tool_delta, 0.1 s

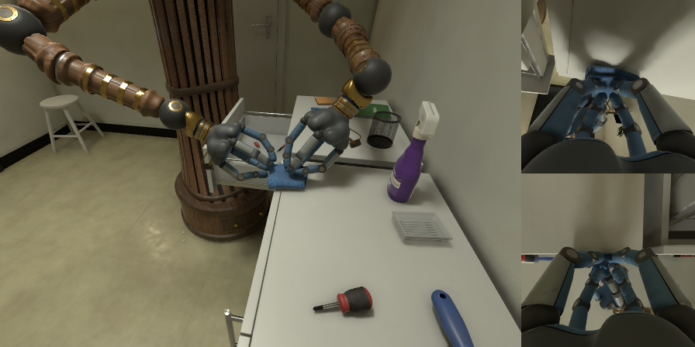R 14 398 587, 87 47 -18, 47 -63 63, 30, tips 0 -25 179, 24 0 179, 0 24 179, -25 0 179. L 88 386 557, -60 79 -15, 72 44 -54, 13, tips 0 16 179, 16 0 178, 0 -16 179, -16 0 179. Camera 1223, 0 59 81, 100 1 0

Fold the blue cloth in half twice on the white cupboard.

R498502506500500500501t500500500i500500500m500501500r500500499 L500500501500500500502t500501501i502501501m500500500r500500500
